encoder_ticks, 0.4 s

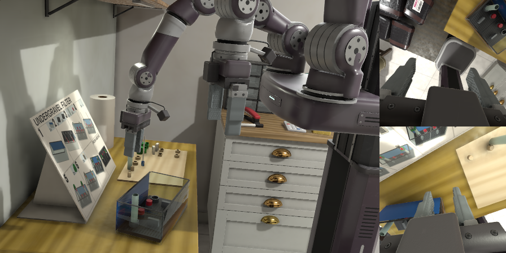R joints -20 64 7 81 -4 24 42, 513 -32 133, 7 -1 -100, -32 -95 -2, 37. L joints 25 -1 29 122 0 31 -11, 303 302 333, -1 -1 -100, 25 -97 0, 94. Torso joints 779. Base. Camera 398 1010 519, -4 -96 -28, -100 2 9
1821,2772,2133,2965,2000,2326,2528,37,2334,2034,2372,3439,2051,2399,1927,94,779,0,0,2048

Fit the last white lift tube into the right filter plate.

1970,2784,2132,2945,2036,2363,2346,37,2333,2034,2372,3439,2050,2399,1928,94,779,0,0,2048
